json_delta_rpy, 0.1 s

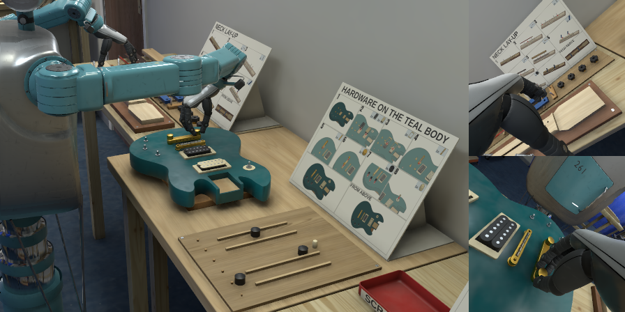R 503 -58 945, 1 -2 -100, -96 28 -2, 12, tips 15 34 125, 24 60 126, 7 61 126. L 420 318 1048, 0 0 -100, -100 0 0, 96, tips 15 12 123, 21 -106 124, 4 -106 125. Base. Camera -294 -1509 1612, 49 77 -41, 85 -53 1

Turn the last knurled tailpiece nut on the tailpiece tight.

{"right": {"rotation": {"roll": 0.3, "pitch": -0.3, "yaw": -10.1}, "grip": 0.00, "thumb": {"thumb_x": 0.0, "thumb_y": 5.3, "thumb_z": -2.2}, "index": {"index_x": -0.2, "index_y": -2.5, "index_z": -1.5}, "middle": {"middle_x": -0.2, "middle_y": -2.8, "middle_z": -1.4}}}
